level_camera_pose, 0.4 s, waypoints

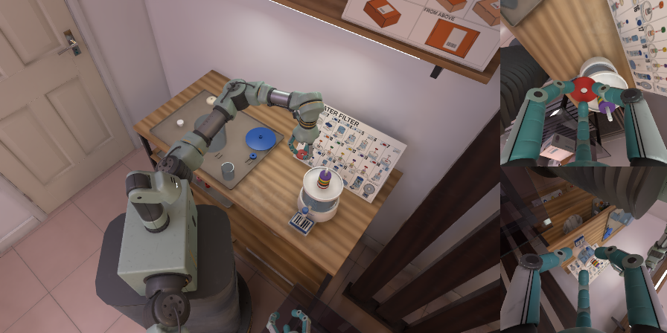R 85 969 180, -8 64 76, -6 -76 64, 40, tips 0 -28 147, 24 14 147, -24 14 147. L 187 974 774, 0 100 -4, 65 3 76, 32, tips 0 23 147, 22 -12 147, -20 -12 147. Base. Camera 1268, -1 81 59, 100 2 0
R521742295492564576494424564040t500500500i500500500m500500500 L547744444500600496565503576032t500500500i500500500m500500500 B500500500

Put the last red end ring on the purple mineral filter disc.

R521742295492564576493424564040t500499501m499500500 L567737429501600495565503576017t500491496i487506495m511507495
